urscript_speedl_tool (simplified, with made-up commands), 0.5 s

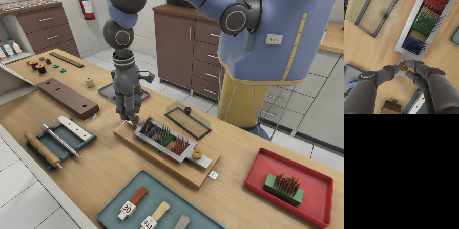R -137 424 501, 1 100 0, -26 1 -96, 15, tips 0 -16 177, 15 19 179, -15 22 181. Base. Camera 512, -1 66 75, 100 1 0

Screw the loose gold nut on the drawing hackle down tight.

speedl(in_tool([-0.008, 0.004, -0.002, 0.01, 0.01, -1.77]), a=5)
rq_move(239)
set_thumb([0.000, 0.000, 0.000])
set_index([0.000, 0.000, 0.000])
set_middle([0.000, -0.004, -0.002])
set_base([0.000, 0.000, 0.000])
